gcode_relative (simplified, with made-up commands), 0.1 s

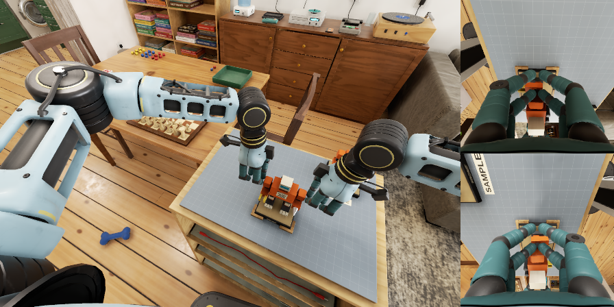R 415 -132 124, 3 14 -99, -98 18 0, 2, tips 18 -9 131, 19 9 131, -19 9 131, -19 -9 131. L 447 33 124, -3 -14 -99, 98 -19 0, 3, tips 18 10 131, 19 -10 131, -19 -9 131, -19 9 131. Base. Camera 130 20 574, 64 17 -75, 26 -97 0

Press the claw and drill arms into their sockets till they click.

T1 G91 G1 X0.4 Y2.6 Z-0.2 A0.0 B0.0 C0.0 S2.8
T2 G91 G1 X-0.6 Y-3.3 Z0.2 A0.0 B0.0 C0.0 S3.0
